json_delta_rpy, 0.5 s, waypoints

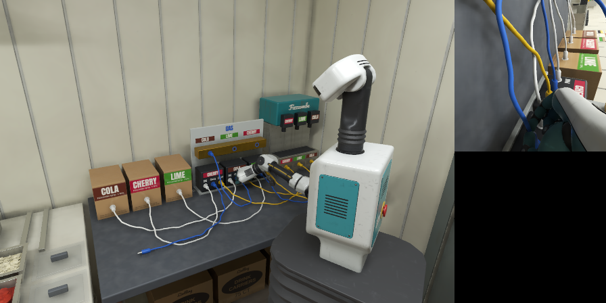R 626 -443 43, 64 -39 -66, 44 89 -10, 0, tips 18 37 105, 19 51 107, 6 45 62, -10 42 56, -22 42 51. Base. Camera -149 748 753, 55 -76 -35, -81 -59 0

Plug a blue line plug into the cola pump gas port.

{"arm": {"position": {"x": 9.8, "y": -5.2, "z": 2.4}, "rotation": {"roll": 0.0, "pitch": -0.1, "yaw": 0.0}, "thumb": {"thumb_x": 1.7, "thumb_y": 16.3, "thumb_z": -9.7}, "index": {"index_x": 3.1, "index_y": -15.1, "index_z": -10.6}, "middle": {"middle_x": 0.0, "middle_y": -0.8, "middle_z": 0.6}, "ring": {"ring_x": -0.2, "ring_y": 0.1, "ring_z": -0.2}, "little": {"little_x": 0.4, "little_y": 0.0, "little_z": 0.0}}, "base": {"forward": -0.3, "left": 0.1, "turn_left": 0.0}}
